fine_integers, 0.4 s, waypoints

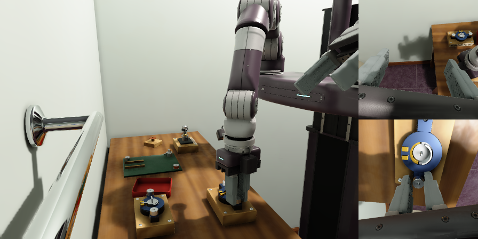R 409 130 61, 1 0 -100, -100 -6 -1, 23. L 390 310 350, 76 -13 -63, -35 -91 -22, 94. Base. Camera 764 601 401, -39 -89 -25, -91 41 -2
40917,12975,6069,-22871,21449,-67,2276,39006,31046,34988,-27156,6459,-13262,9400,0,0,0

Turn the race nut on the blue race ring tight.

40927,12994,6078,-30237,8379,3,2276,39010,31057,34986,-27140,6463,-13268,9400,-16,-7,1
